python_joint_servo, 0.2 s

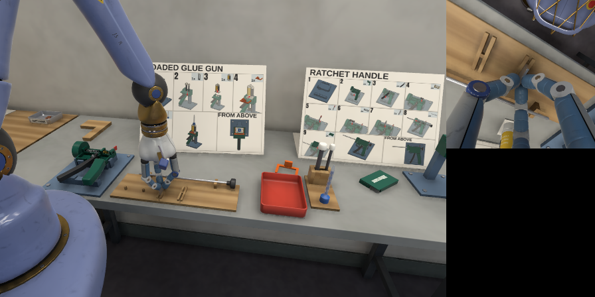R joints 14 25 -23 135 25 24 -138, 319 -181 24, -1 1 -100, 18 98 1, 4, tips 0 -10 147, 7 6 146, -8 6 146. Torso joints 475. Base. Camera -222 -314 443, 86 -5 -50, -4 -100 2
arm.servo_j([0.243, 0.434, -0.408, 2.363, 0.429, 0.419, -2.405])
arm.gripper.move(0.004)
arm.move_thumb(0.000, -0.010, 0.147)
arm.move_index(0.007, 0.006, 0.146)
arm.move_middle(-0.008, 0.006, 0.146)
torso.move(0.475)
base.move(0.000, 0.000, 0.000)

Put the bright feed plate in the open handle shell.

arm.servo_j([0.228, 0.418, -0.423, 2.363, 0.415, 0.434, -2.390])
arm.gripper.move(0.000)
arm.move_thumb(0.000, -0.005, 0.145)
arm.move_index(0.006, 0.003, 0.144)
arm.move_middle(-0.007, 0.003, 0.144)
